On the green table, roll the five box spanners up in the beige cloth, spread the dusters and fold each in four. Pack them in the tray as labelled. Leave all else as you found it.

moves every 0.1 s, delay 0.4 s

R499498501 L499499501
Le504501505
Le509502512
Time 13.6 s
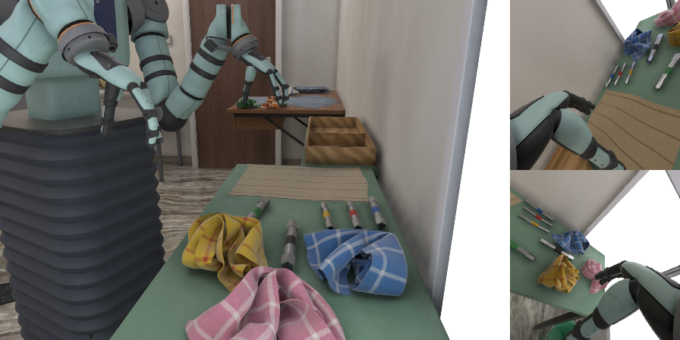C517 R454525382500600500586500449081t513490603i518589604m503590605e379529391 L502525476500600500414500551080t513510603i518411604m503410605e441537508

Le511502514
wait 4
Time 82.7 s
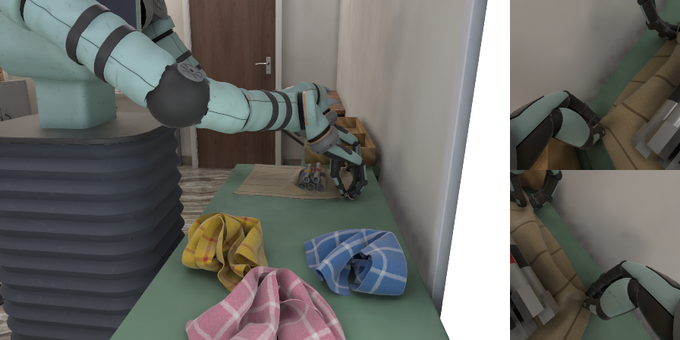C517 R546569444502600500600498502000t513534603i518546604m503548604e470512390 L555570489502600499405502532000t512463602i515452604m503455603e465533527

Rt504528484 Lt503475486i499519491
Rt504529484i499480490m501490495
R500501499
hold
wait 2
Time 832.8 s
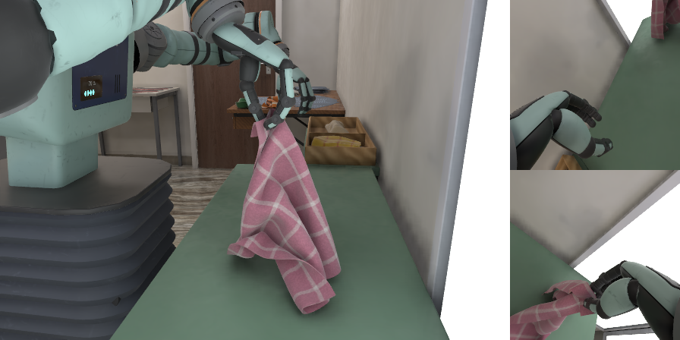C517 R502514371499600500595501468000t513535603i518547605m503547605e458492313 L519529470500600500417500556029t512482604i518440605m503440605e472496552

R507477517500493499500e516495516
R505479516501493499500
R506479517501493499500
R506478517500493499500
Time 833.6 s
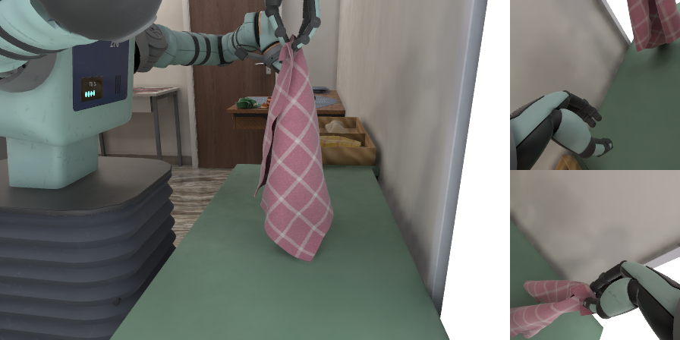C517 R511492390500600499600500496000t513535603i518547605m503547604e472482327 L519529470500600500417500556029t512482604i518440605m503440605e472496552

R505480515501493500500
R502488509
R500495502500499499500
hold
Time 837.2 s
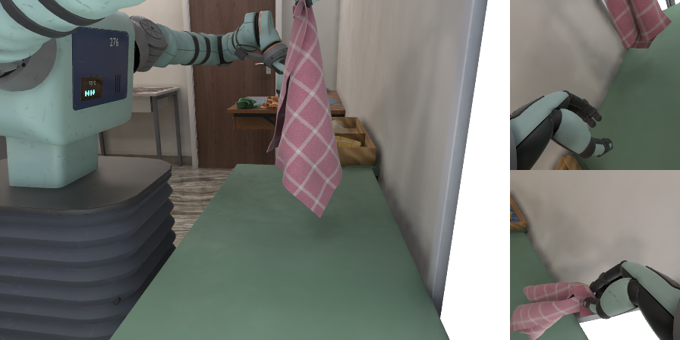C517 R516480400500600500599500510000t513535603i518547605m503547604e477475336 L519529471500600500417500556029t512482604i518440605m503440605e472496552

hold
hold
hold
hold
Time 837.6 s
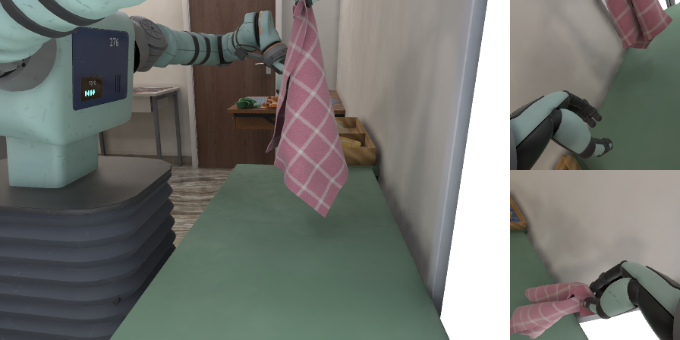C517 R516480400500600500599500510000t513535603i518547605m503547604e477475336 L519529471500600500417500556029t512482604i518440605m503440605e472496552

hold
hold
hold
hold
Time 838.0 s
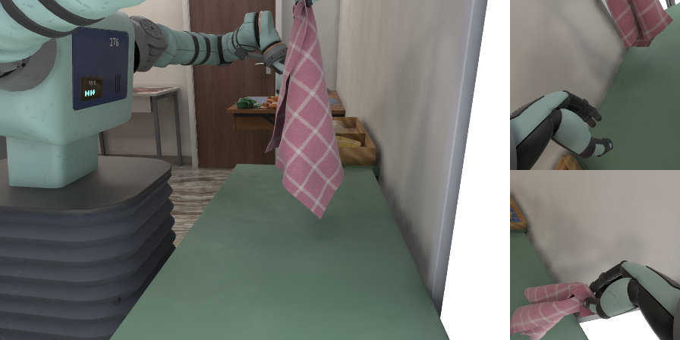C517 R516480400500600500599500510000t513535603i518547605m503547604e477475336 L519529471500600500417500556029t512482604i518440605m503440605e472496552

hold
hold
hold
hold
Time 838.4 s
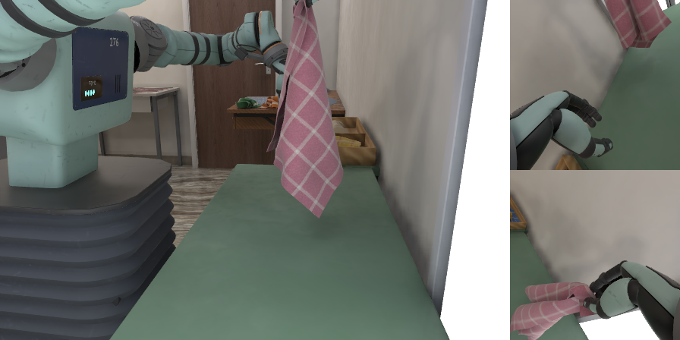C517 R516480400500600500599500510000t513535603i518547605m503547604e477475336 L519529471500600500417500556029t512482604i518440605m503440605e472496552

hold
hold
hold
hold
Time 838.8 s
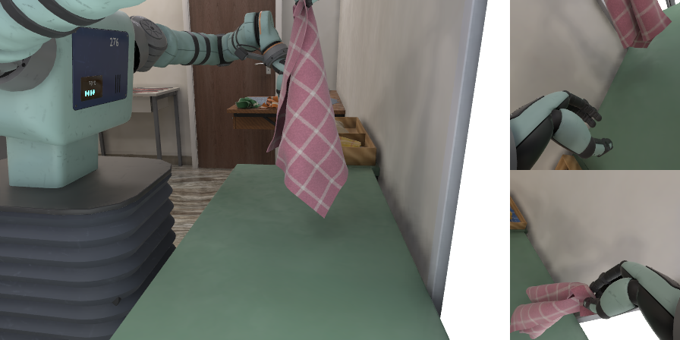C517 R516480400500600500599500510000t513535603i518547605m503547604e477475336 L519529471500600500417500556029t512482604i518440605m503440605e472496552

hold
hold
hold
hold
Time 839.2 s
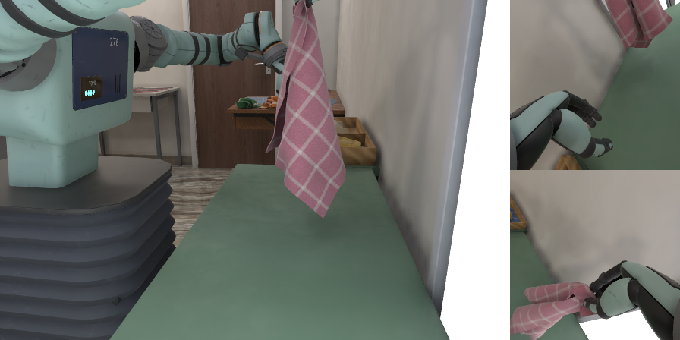C517 R516480400500600500599500510000t513535603i518547605m503547604e477475336 L519529471500600500417500556029t512482604i518440605m503440605e472496552

R500498496500505500500 L495497490503505497500
R501498493500510500500 L492495480506511494500
R501498492501512500500 L492494476506512493500
R501498492501512500500 L492495476506512493500
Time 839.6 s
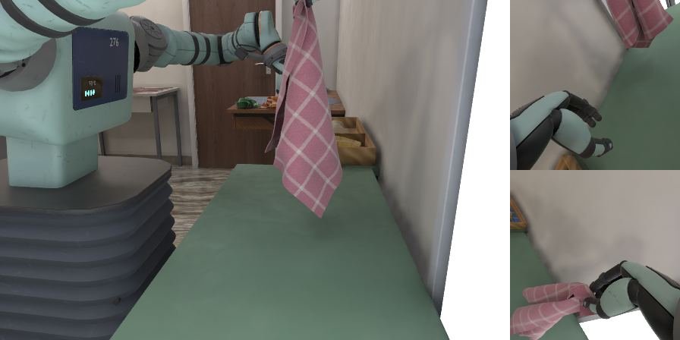C517 R516480400500600500600500509000t513535603i518547605m503547604e477475336 L519529470501600501418500557029t512482604i518440605m503440605e472496552

R501498493500512499500 L491495477506512493500
R501498494500512499500 L491495478506512493500
R500498494500512500500e498490502 L491495477506513492500
R500498493500512500500 L491495477505512492500
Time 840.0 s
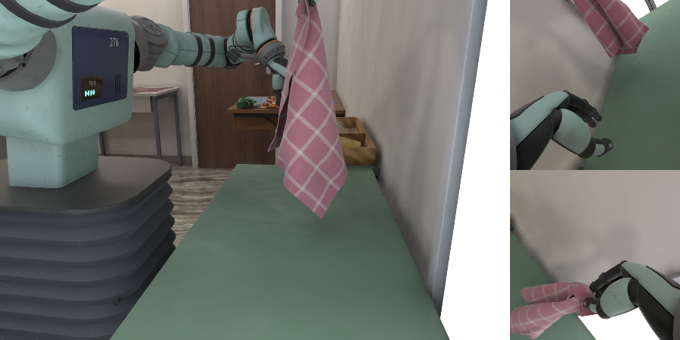C517 R517480398499600500600501493000t513535603i518547605m503547604e475469335 L516528461511599508428502570029t512482604i518440605m503440605e480498546

R501498493500512500500 L491495478505512493500
R501498493500512500500 L491495478506512493500
R501498493500511500500e494484502 L491495478506512493500
R501498493500511500500 L492495477506512493500
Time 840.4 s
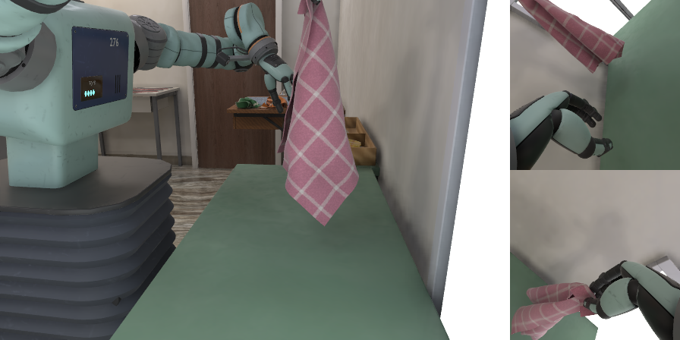C517 R518480394500600500596500472000t513535603i518547605m503547604e473464335 L513526450526596514445503583029t512482604i518440605m503440605e488500537

R501498494500511499500 L493497476504511492500e513509476
R501499495500511499500e495487504 L494499476501511492500m500499500
R501498495500511500500e493483505 L495499476500510492500
R501497495500510500500e494485505 L495498476501510492500
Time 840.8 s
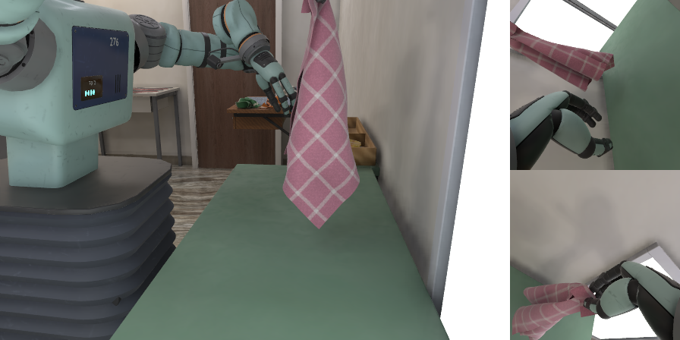C517 R519479392500600500591500458000t513535603i518547605m503547604e470457335 L511525442537591517459500591029t512482604i518440605m503440605e495499527

R501498495500510500500e496488506 L495499476501510492500
R501499495500511500500e497489507 L496499475500510492500t500501500i500499500
R501498495500511500500e497490507 L496499475500511492500
R501498495500510500500e496489507 L495499476501511492500
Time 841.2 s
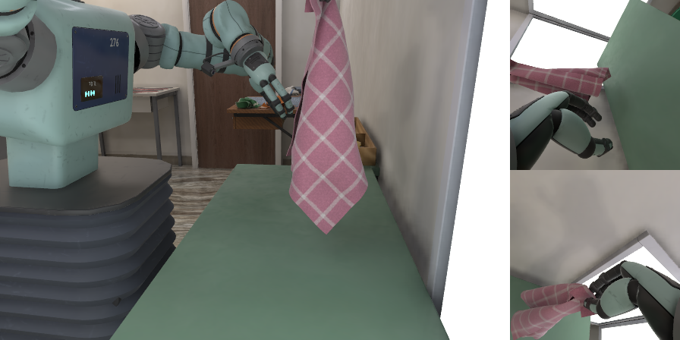C517 R520479389500600500582500443000t512535603i518547605m503547605e467450337 L509524431551585512475502597030t512482604i518440605m503439605e499504517

R501499495500510499500e495487508 L495500477501510492500
R501498495500510499500 L495500476500510492500
R500498495500510500500 L495499476500510492500
R501498495500511500500e496488511 L495499476501510492500
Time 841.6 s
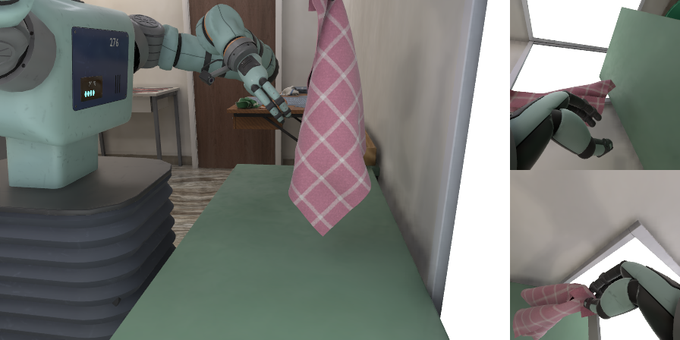C517 R521479387499600501572501430000t512535603i518547605m503547605e465444340 L508524419562578504491502600031t512482604i518439605m503439605e502508508

R501498495499511500500e495486513 L496499476501510491500
R501498496499510500500e496489512 L496499478500510492500
Re498494508 L497499487500506496500
L498499497500502498500
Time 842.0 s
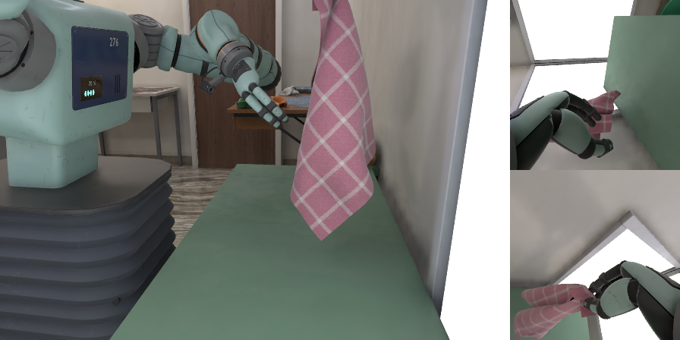C517 R522480385500600501559501419000t512535603i518547605m503547605e463439344 L507525408571570495506501600031t512482604i518439605m503439605e502511500

hold
hold
hold
hold
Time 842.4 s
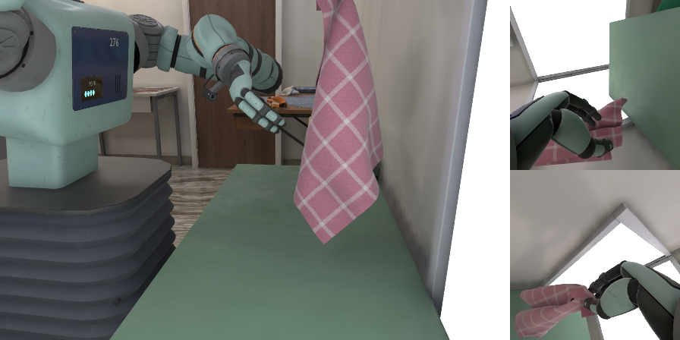C517 R523479383500600500552500414000t512535603i518547605m503547605e461435347 L506525402576564488516500599031t512482604i518439605m503439605e503512496

hold
hold
R498498500500501500500
hold
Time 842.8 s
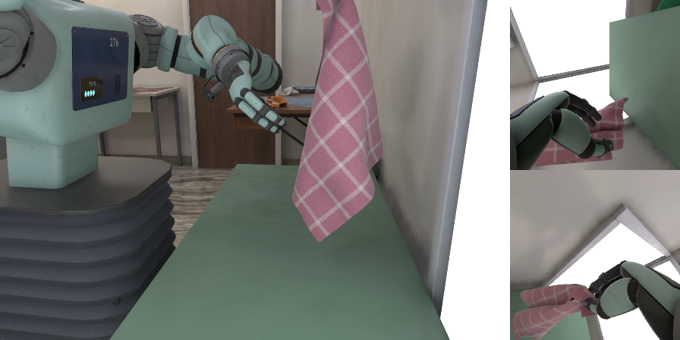C517 R523479383500600500552500415000t512535603i518547605m503547605e461435347 L506525402576564488516500599031t512482604i518439605m503439605e503512496

hold
R499499500
hold
hold
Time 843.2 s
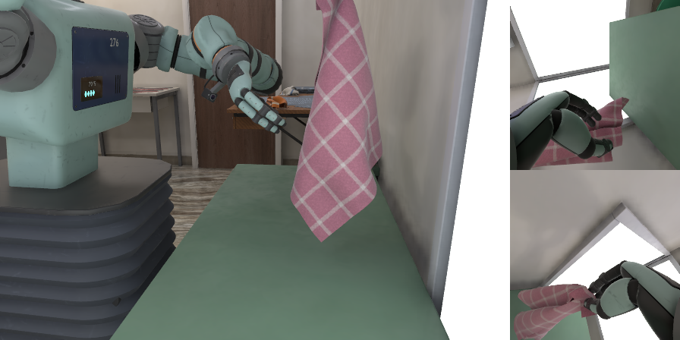C517 R523479383500600500551500414000t512535603i518547605m503547605e461435347 L506525402576564488516500599031t512482604i518439605m503439605e503512496

hold
hold
hold
hold
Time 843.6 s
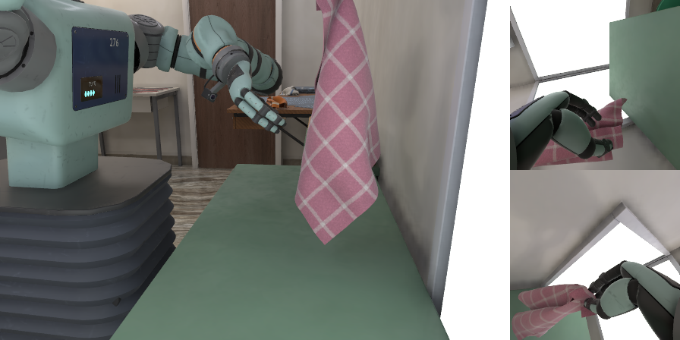C517 R523479383500600500551500414000t512535603i518547605m503547605e461435347 L506525402576564488516500599031t512482604i518439605m503439605e503512496

hold
hold
hold
hold
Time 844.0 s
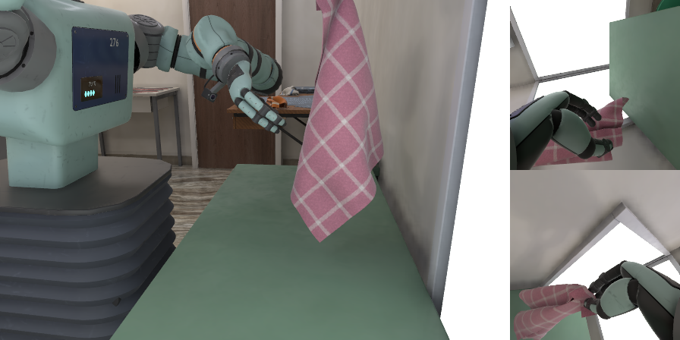C517 R523479383500600500551500414000t512535603i518547605m503547605e461435347 L506525402576564488516500599031t512482604i518439605m503439605e503512496

hold
hold
hold
hold
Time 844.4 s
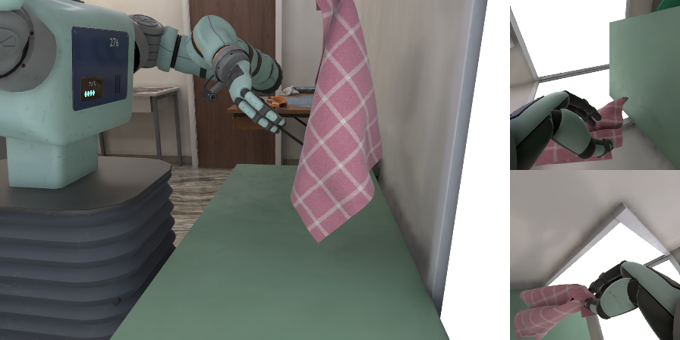C517 R523479383500600500551500414000t512535603i518547605m503547605e461435347 L506525402576564488516500599031t512482604i518439605m503439605e503512496

hold
hold
hold
hold
hold
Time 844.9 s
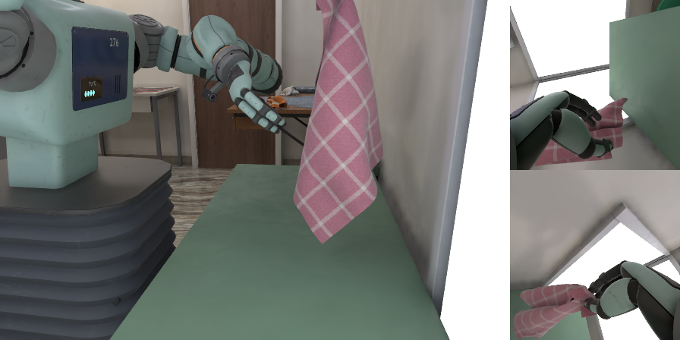C517 R523479383500600500551500414000t512535603i518547605m503547605e461435347 L506525402576564488516500599031t512482604i518439605m503439605e503512496

hold
hold
hold
hold
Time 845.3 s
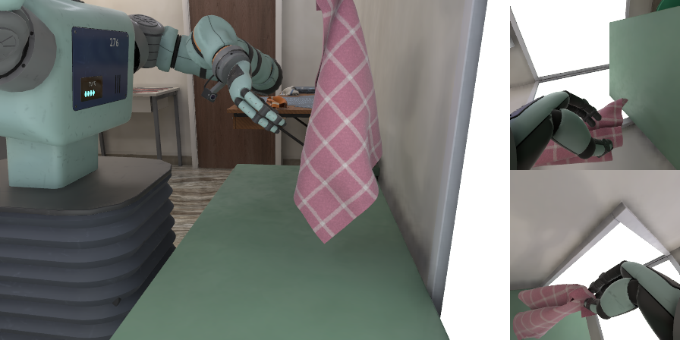C517 R523479383500600500551500414000t512535603i518547605m503547605e461435347 L506525402576564488516500599031t512482604i518439605m503439605e503512496

hold
hold
hold
hold
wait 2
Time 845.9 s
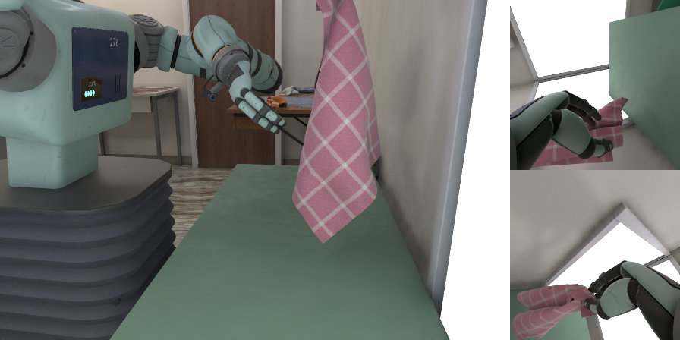C517 R523479383500600500551500414000t512535603i518547605m503547605e461435347 L506525402576564488516500599031t512482604i518439605m503439605e503512496

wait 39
L500503495500496499500
L502507490500492498500t501499500i500501500m501501500
L502508489500490497500
L502508489500490497500
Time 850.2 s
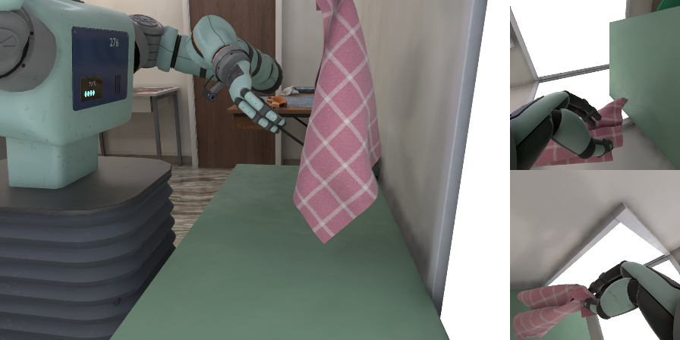C517 R523479383500600500551500414000t512535603i518547605m503547605e461435347 L506525402576564488516500599031t512482604i518439605m503439605e503512496

L502508489500490497500t500495499i500503499m500502499
L502508490500490497500t500498500i500502500m500502500
L502508490499490497500t500496500i500503500
L501507490499491497500t501491498i500506499m500503499
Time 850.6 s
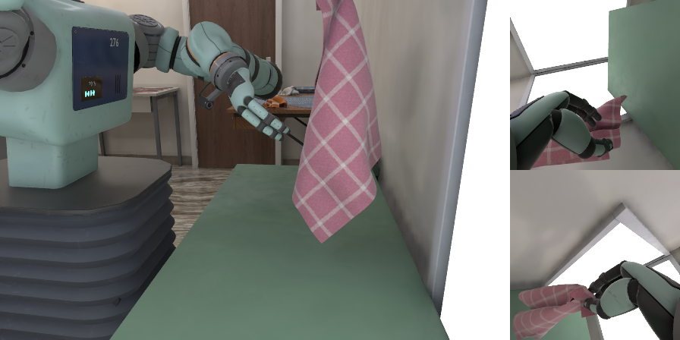C517 R523479383500600500551500414000t512535603i518547605m503547605e461435347 L508529398579562499501499600029t513482604i518440605m504440605e502516487

L500504494500494498500t500501500i500499500m499500500
Li500498500m500499500
Li500497501
hold
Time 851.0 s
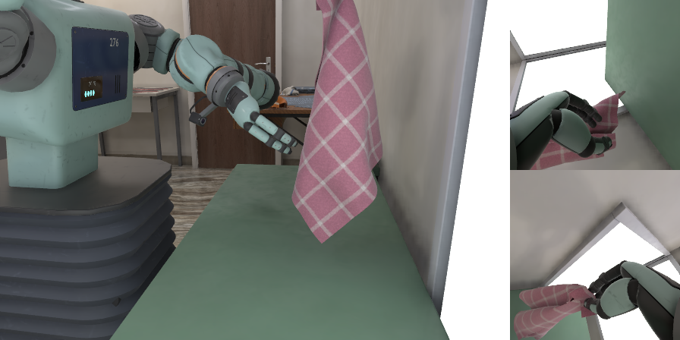C517 R523479383500600500551500414000t512535603i518547605m503547605e461435347 L509532394580559510488500599023t513478604i518443605m504442605e499520477

hold
hold
hold
L504499502
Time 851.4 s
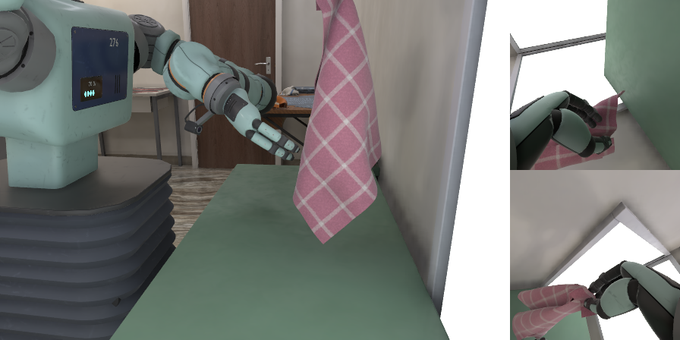C517 R523479383500600500551500414000t512535603i518547605m503547605e461435347 L509533393581558513484500599025t513479604i518442605m504441605e498521476

L508499503
L509499503
L509499503500500499500
L509498503
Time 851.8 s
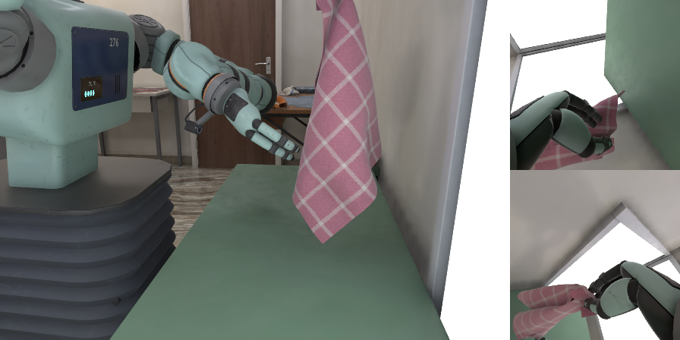C517 R523479383500600500551500414000t512535603i518547605m503547605e461435347 L510533393581558513484500599025t513480604i518442606m504441605e498521477

L508499502
L507499503
L507499503
L508498503
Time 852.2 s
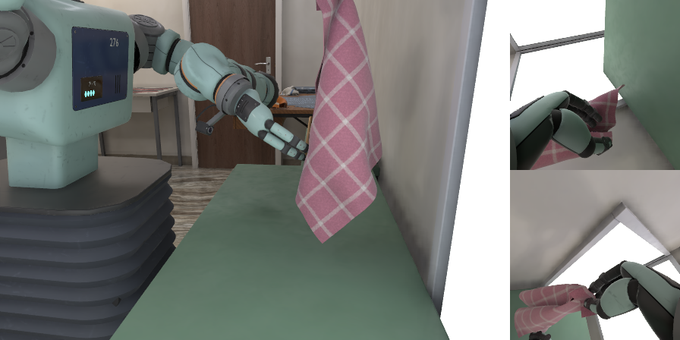C517 R523479383500600500551500414000t512535603i518547605m503547605e461435347 L515534394581557513485500599025t513480604i518442606m504441605e500519479

L507498503
L507499503
L507499503
hold
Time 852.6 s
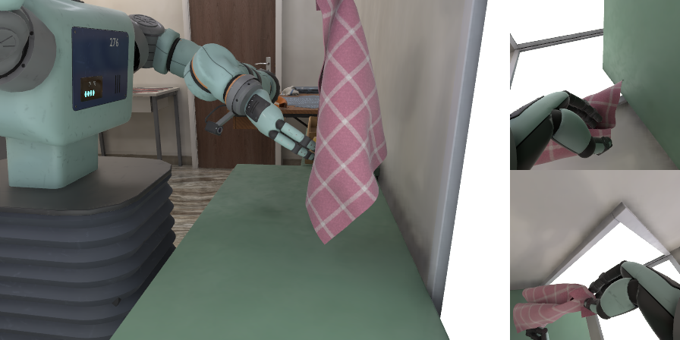C517 R523479383500600500551500414000t512535603i518547605m503547605e461435347 L519534395581557513485500599025t513480604i518442606m504441605e500518482

hold
hold
hold
hold
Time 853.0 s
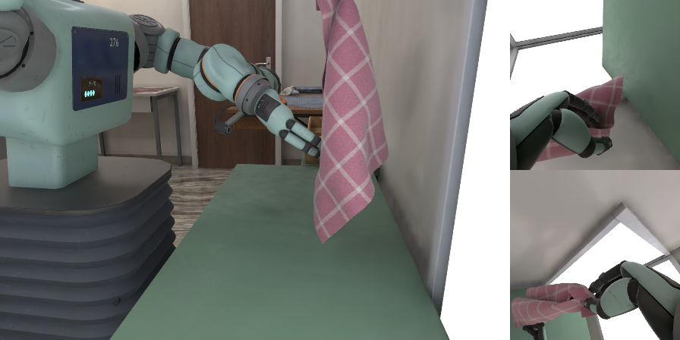C517 R523479383500600500551500414000t512535603i518547605m503547605e461435347 L522534396581557513485500599025t513480604i518442606m504441605e501517483

hold
hold
hold
hold
